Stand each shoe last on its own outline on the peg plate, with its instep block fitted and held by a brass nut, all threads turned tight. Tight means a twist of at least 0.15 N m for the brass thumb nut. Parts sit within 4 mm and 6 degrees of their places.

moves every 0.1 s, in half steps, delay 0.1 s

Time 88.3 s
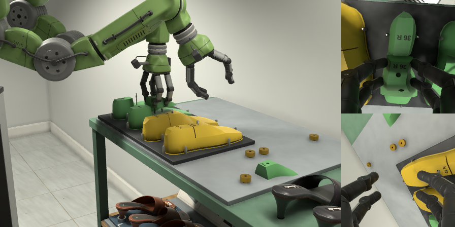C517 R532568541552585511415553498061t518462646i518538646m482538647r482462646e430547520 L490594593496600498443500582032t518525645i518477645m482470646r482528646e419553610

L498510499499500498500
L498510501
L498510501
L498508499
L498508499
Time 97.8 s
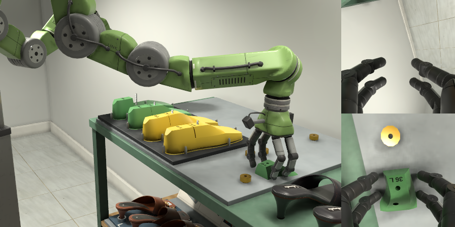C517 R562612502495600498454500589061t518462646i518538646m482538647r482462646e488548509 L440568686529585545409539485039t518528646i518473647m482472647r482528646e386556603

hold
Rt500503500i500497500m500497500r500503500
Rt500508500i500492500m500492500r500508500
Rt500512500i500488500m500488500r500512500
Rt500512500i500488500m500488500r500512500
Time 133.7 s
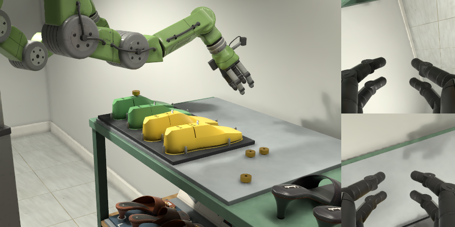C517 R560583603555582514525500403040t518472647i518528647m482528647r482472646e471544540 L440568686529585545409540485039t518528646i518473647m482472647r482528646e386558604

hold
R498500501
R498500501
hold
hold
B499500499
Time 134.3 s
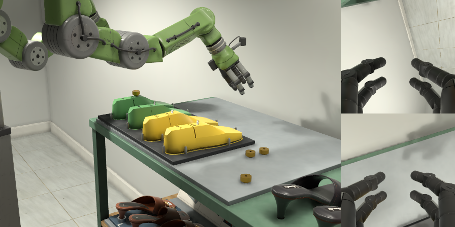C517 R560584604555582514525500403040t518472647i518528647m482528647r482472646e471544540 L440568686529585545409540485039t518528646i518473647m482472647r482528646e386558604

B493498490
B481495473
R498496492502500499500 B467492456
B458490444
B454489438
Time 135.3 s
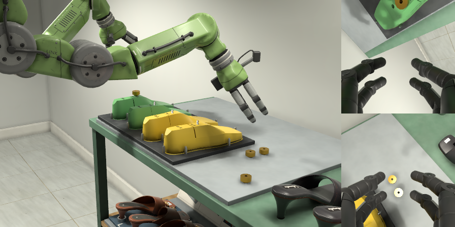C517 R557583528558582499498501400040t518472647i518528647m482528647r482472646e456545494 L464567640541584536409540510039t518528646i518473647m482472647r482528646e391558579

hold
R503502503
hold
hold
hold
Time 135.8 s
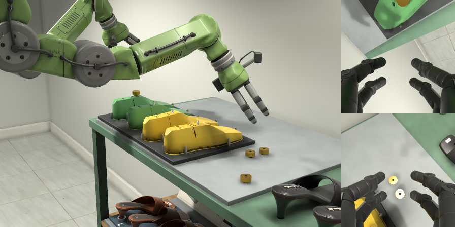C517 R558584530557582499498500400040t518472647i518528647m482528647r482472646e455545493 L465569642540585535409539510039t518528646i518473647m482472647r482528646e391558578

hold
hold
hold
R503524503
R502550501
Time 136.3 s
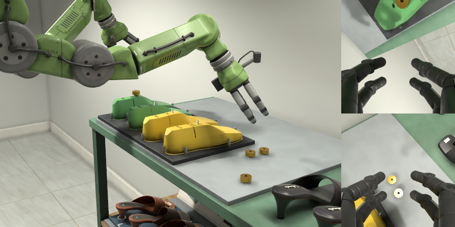C517 R558584530558582499498500400040t518472647i518528647m482528647r482472646e455545493 L465568642540585535409539510039t518528646i518473647m482472647r482528646e391558578

R502570499500500500500
R500580500
R499578498
R498566501
R498550499
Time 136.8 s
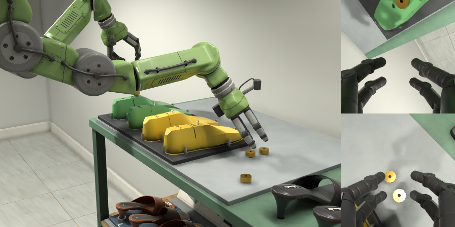C517 R559603530557582498497500400040t518472647i518528647m482528647r482472646e455549493 L465568641540585535409540510039t518528646i518473647m482472647r482528646e391558578

R498534499
R498516499
hold
hold
Rt500503500i500497500m500497500r500502500
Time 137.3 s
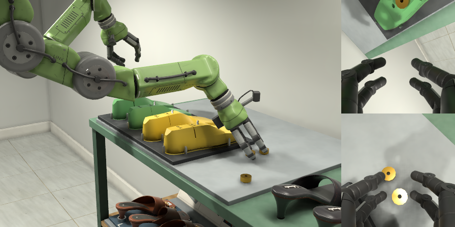C517 R559609530557582499498500400040t518472647i518528647m482528646r482472646e455551494 L465568642540585535409540510039t518528646i518473647m482472647r482528646e391558578

Rt500505500i500495500m500495500r500504500
hold
Rt500505500i500495500m500495500r500504500
Rt500505500i500495500m500495500r500504500
Rt500505500i500495500m500494500r500504500
Rt500505500i500495500r500504500
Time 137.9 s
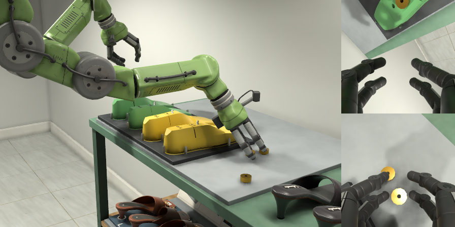C517 R559609530557582498498500400026t518480647i518522647m482526647r482477646e455551494 L465568641540585535409540510039t518528646i518473647m482472647r482528646e391558578

Rt500505500i500495500m500494499r500504500
Rt500505500i500495500m500493499r500504500
Rt500505500i500495500r500504500
Rt500505500i500495500m500495500r500501500
Rt500505500i500495500m500499500r500499500
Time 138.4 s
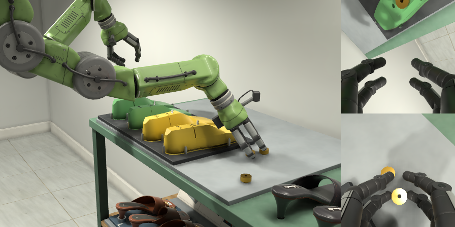C517 R559609530557582498498500400011t518487647i518514647m482521647r482482646e455551494 L465568642540585535409540510039t518528646i518473647m482472647r482528646e391558578

Rt500505500i500495500
Rt500505500i500495500
Ri500495500
Rt500501499i500498499m500498499r500502499
Rt500508495i500487493m500485495r500514495
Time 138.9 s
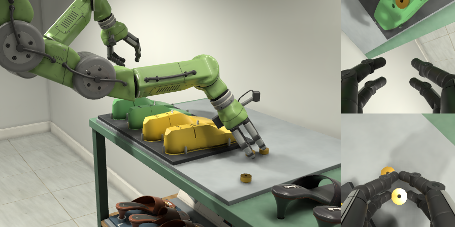C517 R559609530557582498498500400000t518494647i518508647m482521647r482481646e455551494 L465568642540585535409540510039t518528646i518473647m482472647r482528646e391558578

Rt500520488i500471481m500468485r500531485
Rt500524485i500467477m500463481r500535481
Rt500516491i500476486m500473488r500525488
Rt500508495i500486493m500482494r500516494
Rt500501499i500496498m500493498r500506498
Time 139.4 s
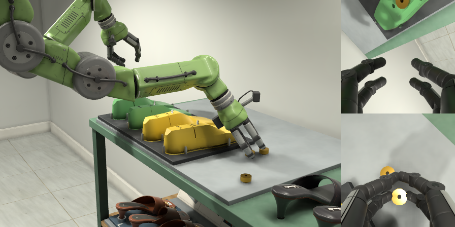C517 R559610530557582498498500400000t518496645i518506645m482519646r482484645e455551494 L465568642540585535409540510039t518528646i518473647m482472647r482528646e391558578

Rt500498500i500500499m500496500r500502500
Rm500496499r500503499
hold
Rt500506497i500491496m500487496r500512496
Rt500519489i500473484m500469485r500531485
Rt500523485i500468478m500463479r500537479
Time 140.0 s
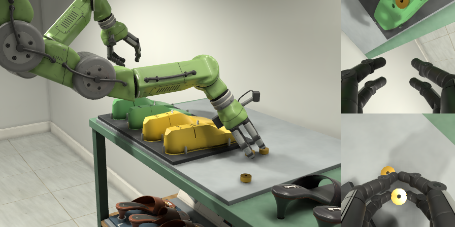C517 R559610530557582499498500400000t518494645i518506645m482519646r482483646e455551494 L465568642540585535409540510039t518528646i518473647m482472647r482528646e391558578

Rt500515490i500478486m500472486r500528486
Rt501508495i500488493m500481493r500518493
Rt501501499i500498499m500491498r500508498
Rt500497500i500503501m500497499r500503499
Ri500503501
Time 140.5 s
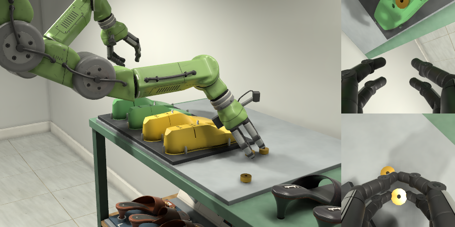C517 R559609530557582499498500400000t519494644i518506644m482519646r482483646e455551493 L465568642540585535409540510039t518528646i518473647m482472647r482528646e391558578

Rm500496499
Rt500512494i500483491m500478491r500522491
Rt500525485i500467476m500461478r500538478
Rt500529480i500461467m500453468r500546468
Rt500522485i500468476m500460476r500540475
Rt500516490i500476484m500468484r500532483
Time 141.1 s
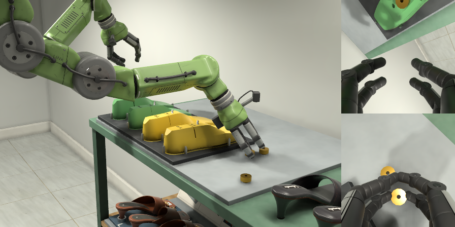C517 R559610531557582499498500400000t518496643i518505643m482517645r482483646e455551493 L465568642540585535409540510039t518528646i518473647m482472647r482528646e391558578

Rt501509495i500484491m500477490r500524490
Rt501502498i500494497m500486495r500514495
Rt500495502i500504502m500496499r500504499
Rt500495501i500505502m500497499r500503499
Rt500496501
Rt500505498i500493497m500488496r500512496
Rt500520490i500473484m500469485r500531485
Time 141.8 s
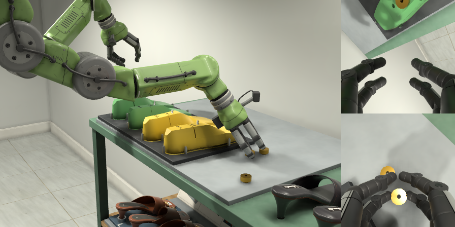C517 R559610530557582499498500400003t518490644i518509645m482519646r482482646e455551493 L465568642540585535409540510039t518528646i518473647m482472647r482528646e391558578

Rt500530480i500460468m500455470r500545470
Rt500526483i500465472m500456472r500543471
Rt500518488i500473480m500464480r500536479
Rt500512492i500481488m500473487r500528486
Rt500505497i500490495m500482493r500519493
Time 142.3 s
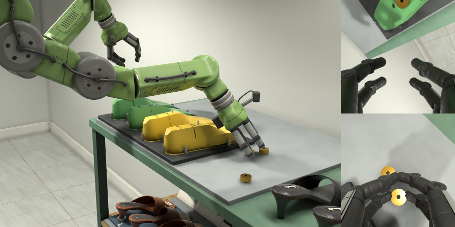C517 R559610531557582499498500400000t518496642i518505643m482518645r482483645e455551493 L465568642540585535409540510039t518528646i518473647m482472647r482528646e391558578

Rt500498500i500499500m500491497r500509497
Rt500494502i500505503m500497500r500503499
Rr500503499
hold
Rt500512494i500484491m500478491r500522491
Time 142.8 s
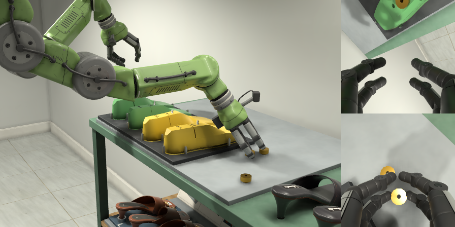C517 R559610530557582499498500400004t518490644i518509645m482519646r482482646e455551493 L465568642540585535409540510039t518528646i518473647m482472647r482528646e391558578

Rt500526485i500466475m500461478r500539478
Rt500530480i500461467m500453468r500546468
Rt500522487i500470478m500460477r500539477
Rt500515492i500478486m500468484r500531484
Rt500508495i500486492m500477490r500522490
Rt500501499i500495498m500487495r500513495
Rt500494502i500505503m500497499r500503499
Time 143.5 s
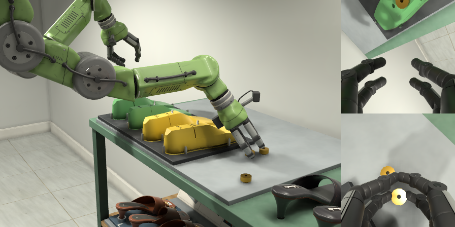C517 R559610530557582499498500400000t518495642i518506643m482518646r482483646e455551494 L465568642540585535409540510039t518528646i518473647m482472647r482528646e391558578

Ri500505503
R498486499m500496499
R498464499t500513494i500482490m500476490r500524490
R490436503t500526484i500465474m500460477r500540476
R477420506t500529480i500462467m500453468r500546468
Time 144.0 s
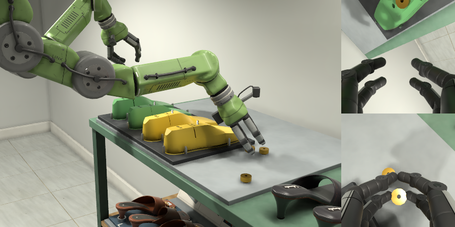C517 R558605530557582499498500400000t518494642i518505643m482519646r482483646e455551493 L465568642540585535409539510039t518528646i518473647m482472647r482528646e391558578

R456420514500498500500t500521487i500470478m500460477r500538477
R438430523500496500500t500514492i500479486m500468484r500531484
R425448529498496501500t500507496i500487493m500477491r500522491
R417462531498496501500t500501499i500496498m500487495r500513495
R413476532500496500500t500494502i500506503m500497499r500503499
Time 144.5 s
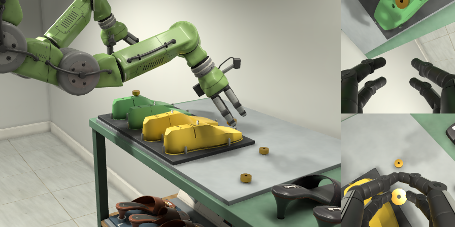C517 R544588536558582500501500400000t518495642i518505643m482518646r482483646e447549492 L465568642540585535409540510039t518528646i518473647m482472647r482528646e391558578

R411484531500496500500t500494502
R423490528499496502500
R439492521499496502500t500513494i500482490m500476490r500524490
R462496513t500527484i500464474m500459476r500540476
R485498504t500530480i500461467m500453468r500546467
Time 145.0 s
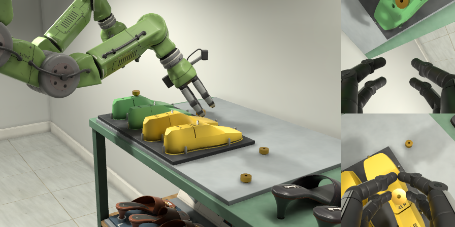C517 R524584544557582502504500400000t518494642i518505643m482518646r482483646e436550489 L465568642540585535409540510039t518528646i518473647m482472647r482528646e391558578

Rt500521487i500470479m500461477r500539476
Rt500514492i500478486m500469484r500531484
Rt500507496i500486493m500477490r500522490
Rt500501499i500496498m500487495r500513495
Rt500494502i500506503m500497499r500503499
R497498497
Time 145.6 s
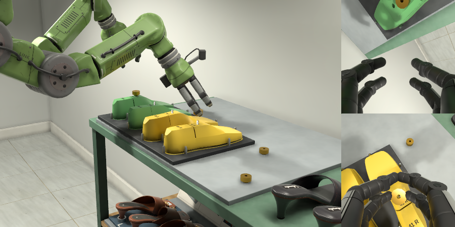C517 R524584544557582502504499400000t518494642i518505643m482518646r482483646e435550489 L465568642540585535409540510039t518528646i518473647m482472647r482528646e391558578

R497498497
Rt500513494i500482490m500476490r500524490
Rt500526484i500464474m500460476r500540476
Rt500529480i500461467m500454468r500546467
Rt500520487i500471479m500461477r500539476
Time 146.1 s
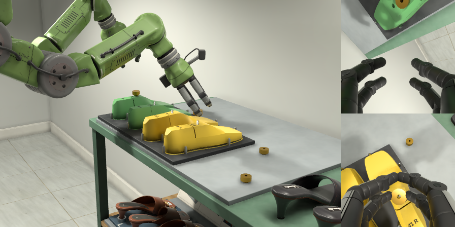C517 R524584544557582502504499400000t518495642i518505642m482518646r482483646e435550489 L465568642540585535409540510039t518528646i518473647m482472647r482528646e391558578

Rt500513492i500479487m500469485r500531484
Rt500507496i500487493m500478491r500522490
Rt500500499i500496499m500487496r500513496
Rt500494502i500506503m500497499r500503499
Rt500494502i500506503r500503499
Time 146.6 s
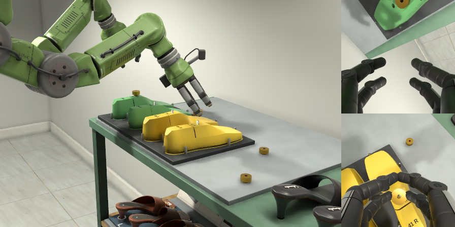C517 R524584544557582502504499400000t518493642i518506643m482519646r482483646e435550489 L465568642540585535409540510039t518528646i518473647m482472647r482528646e391558578

Rt500497501i500503501m500494498r500506498
Rt500514493i500481489m500474489r500526488
Rt500528484i500464473m500458475r500541474
Rt500528481i500463469m500454468r500546467
Rt500521487i500471479m500460476r500540476
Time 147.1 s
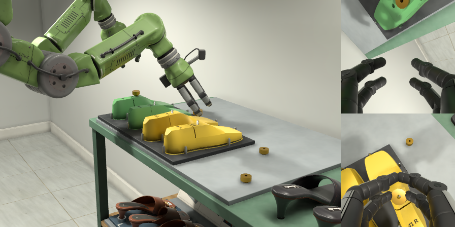C517 R524584544557582502504499400000t518495641i518505642m482518646r482484645e435550489 L465568642540585535409540510039t518528646i518473647m482472647r482528646e391558578

Rt500514491i500478486m500468483r500532483
Rt500507496i500486493m500477490r500523490
Rt500500499i500496498m500486495r500514495
Rt500494502i500505503m500496499r500504499
Rt500494502i500506503m500497499r500503499
Rt500496502r500504499
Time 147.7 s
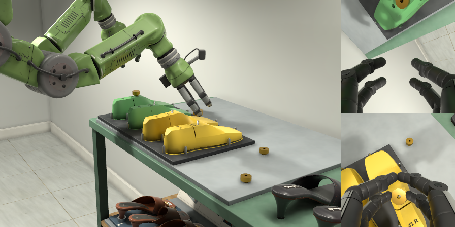C517 R524584544557582502504499400000t518491642i518507644m482519646r482482646e435550489 L465568642540585535409540510039t518528646i518473647m482472647r482528646e391558578

Rt500513494i500483490m500476489r500524489
Rt500527485i500465475m500460477r500540476
Rt500530480i500461468m500454468r500546467
Rt500523485i500468476m500458474r500542473
Rt500516490i500475484m500466482r500534481
Rt500510495i500483491m500474489r500526488
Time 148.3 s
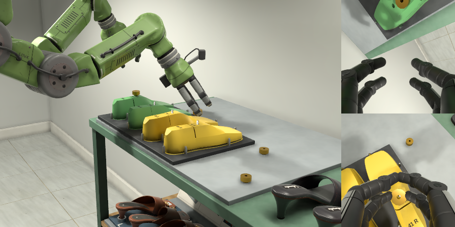C517 R524584544557582502504499400000t518496641i518505642m482518645r482484645e435550489 L465568642540585535409540510039t518528646i518473647m482472647r482528646e391558578

Rt500503498i500492497m500483494r500517494
Rt500496501i500502502m500493498r500507498
Rt500494502i500506503m500497499r500503499
hold
Rt500507497i500491495m500484494r500516493
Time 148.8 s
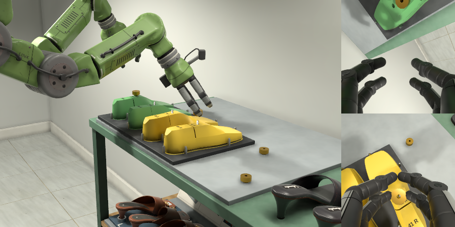C517 R524584544557582502504499400002t518491643i518509645m482519646r482482646e435550489 L465568642540585535409540510039t518528646i518473647m482472647r482528646e391558578

Rt500522488i500471481m500466482r500534482
Rt500531479i500459466m500453468r500546467
Rt500523485i500467475m500458474r500542474
Rt500516490i500475484m500466482r500534482
Rt500510494i500483490m500474488r500526488
Rt500503498i500492496m500483494r500517494
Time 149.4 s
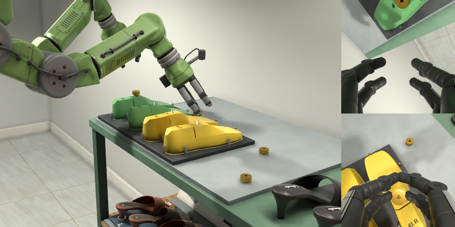C517 R524584544557582502504499400000t518496642i518506642m482518645r482483645e435550489 L465568642540585535409540510039t518528646i518473647m482472647r482528646e391558578

R499502496t500496501i500501501m500493498r500507498
R499506496502500499500t500494502i500506503m500497499r500503499
R499510496
R499510496t500506498i500491496m500484494r500516494
R499510496t500522488i500471481m500466482r500534481
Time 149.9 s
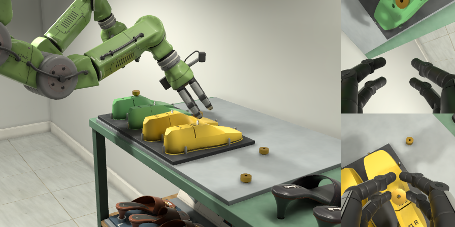C517 R524586544557582503504500400004t518490644i518510645m482519646r482482646e434550488 L465568642540585535409540510039t518528646i518473647m482472647r482528646e391558578

R497510497t500531479i500459466m500453468r500547467
R498510499t500524484i500467475m500458474r500542473
R498508499t500517489i500475483m500466481r500534481
R499508498t500510494i500483490m500474488r500526488
Rt500503498i500492497m500483494r500517494
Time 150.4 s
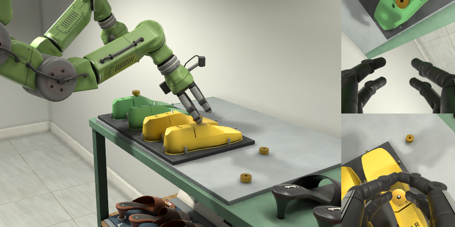C517 R524589543557582503504500400000t518496642i518505642m482518645r482483645e434551488 L465568642540585535409540510039t518528646i518473647m482472647r482528646e391558578

Rt500497501i500502501m500493498r500507498
Rt500494502i500506503m500497499r500503499
hold
Rt500505498i500493497m500486495r500514495
Rt500521489i500472482m500467483r500533483
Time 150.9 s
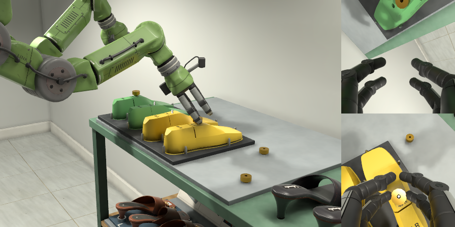C517 R524589543557582503504500400005t518490644i518510645m482519646r482482646e434552488 L465568642540585535409540510039t518528646i518473647m482472647r482528646e391558578

R499500498t500531480i500459467m500454469r500546468
Rt500524484i500466474m500457473r500543472
Rt500517489i500474482m500465481r500535480
R499498498t500510494i500482490m500473488r500527488
Rt500504498i500491496m500482493r500518493
Rt500497501i500501501m500492498r500508498
Rt500494502i500506503m500497499r500503499
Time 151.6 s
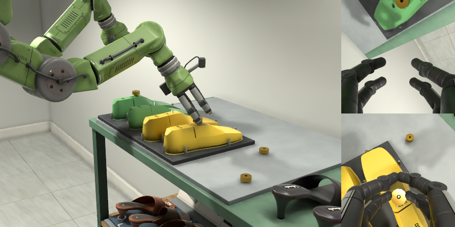C517 R524589543557582503504500400000t518494642i518506643m482518646r482483646e434552488 L465568642540585535409540510039t518528646i518473647m482472647r482528646e391558578

hold
Rt500500501i500501501m500494498r500506498
Rt500516493i500479488m500474489r500526488
Rt500528483i500462472m500459475r500541474
Rt500528481i500463469m500454470r500545469
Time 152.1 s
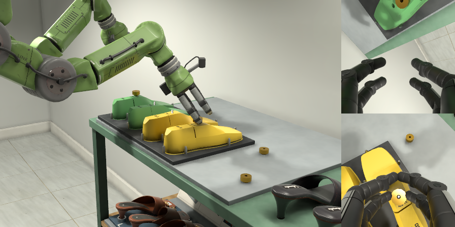C517 R524589543557582503504500400000t518495643i518505643m482518646r482483646e434552488 L465568642540585535409540510039t518528646i518473647m482472647r482528646e391558578

Rt500520487i500470479m500462478r500538478
Rt500513491i500478486m500470485r500530485
Rt500507496i500487493m500479491r500522491
Rt500500499i500497499m500488496r500512496
Rt500494502i500506503m500497500r500503500
hold
Rr500504499
Rt500512494i500484491m500478490r500522490
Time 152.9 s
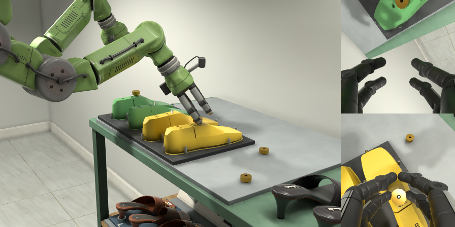C517 R524589543557582503504500400003t518490644i518509645m482519646r482482646e434552488 L465568642540585535409540510039t518528646i518473647m482472647r482528646e391558578

Rt500526485i500466476m500461478r500539477
Rt500530480i500460467m500454468r500546467
Rt500523485i500467475m500458474r500542473
Rt500519487i500471479m500462477r500538477
Rt500505495i500486491m500474487r500526487
Rt500485502i500511502m500494498r500505498
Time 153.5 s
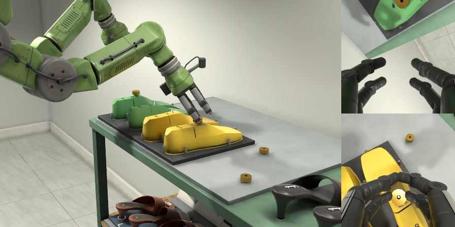C517 R524590543557582503504500400000t518496641i518505642m482518645r482483645e434552488 L465568642540585535409540510039t518528646i518473647m482472647r482528646e391558578

Rt500473504i500526505m500507501r500492501
Ri500527506m500508501r500491501
Rt500486502i500518503m500508501r500491501
Rt500498501i500505501m500504501r500496501
Rt500502501i500499500m500501500r500499500
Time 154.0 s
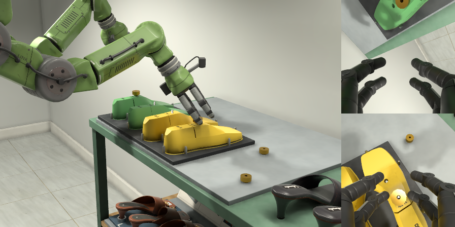C517 R524589543557582503504500400044t518470645i518529647m482525647r482475646e434552488 L465568642540585535409540510039t518528646i518473647m482472647r482528646e391558578

R501492498t500503501m500499500r500501500
R510476497502502499500i500498500
R523470494504504499500t500502500i500498499
R551488488507506502500i500498499
R576510483507508504500t500498500i500501500m500503500r500497500
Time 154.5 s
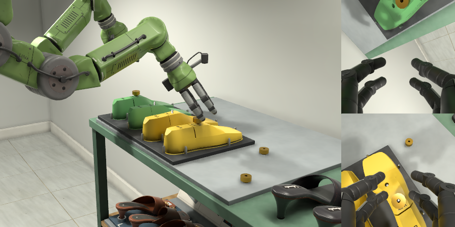C517 R526586543557582503503501400040t518472646i518528647m482525647r482475647e436550489 L465568642540585535409540510039t518528646i518473647m482472647r482528646e391558578

R586524482505512503500t500498500i500502500
R586532482502512501500
R585536483502512499500r500499500
R585534483499514498500t500501500i500499500
R583534483495514497500
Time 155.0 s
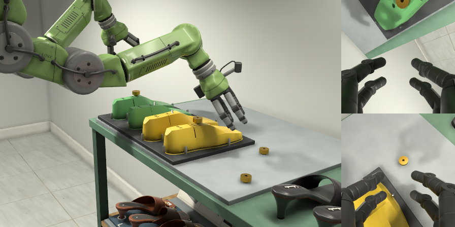C517 R548592539555583500493505400042t518471646i518529647m482528647r482472647e450549495 L465568642540585535409539510039t518528646i518473647m482472647r482528646e391558578

R579532485495514495500
R567528486495512495500
R551520488495510497500
R525508493
hold
